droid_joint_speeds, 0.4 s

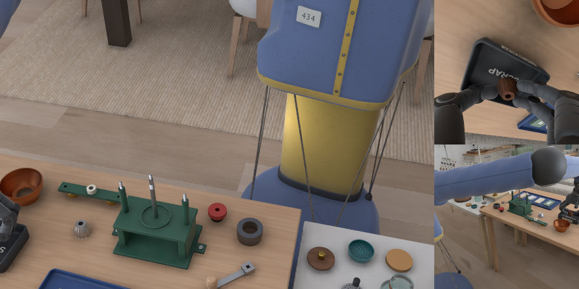R joints 110 53 -123 79 -56 21 -4, 916 -505 37, 22 25 -94, -56 82 8, 29, tips 0 -26 159, 15 27 161, -15 22 159. Torso joints 527. Camera 1332 227 925, -68 -31 -67, -41 91 0

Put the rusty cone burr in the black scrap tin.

[-0.04, 0.00, -0.01, -0.01, 0.05, -0.01, 0.00, 0.91, 0.000, 0.000, 0.000, 0.000, 0.000, 0.000, 0.000, 0.000, 0.000, 0.001]
